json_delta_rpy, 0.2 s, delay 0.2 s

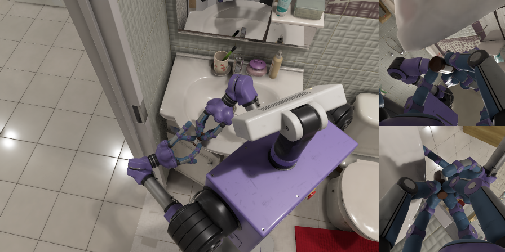R 381 -72 945, 6 66 -75, 44 65 61, 11, tips 0 -15 178, 15 0 179, 0 16 179, -15 0 178. L 386 -33 906, -26 -97 1, 96 -25 -15, 23, tips 0 20 180, 146 0 158, 0 -22 180, -144 0 160. Camera -78 351 2085, 40 -31 -86, -64 -77 -3

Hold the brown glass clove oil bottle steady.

{"right": {"grip": 0.00}, "left": {"grip": 0.02, "thumb": {"thumb_x": 0.0, "thumb_y": -10.7, "thumb_z": -6.7}, "index": {"index_x": -4.6, "index_y": 0.0, "index_z": 3.6}, "middle": {"middle_x": -0.1, "middle_y": 14.1, "middle_z": -9.7}, "ring": {"ring_x": 7.2, "ring_y": 0.0, "ring_z": 6.0}}}
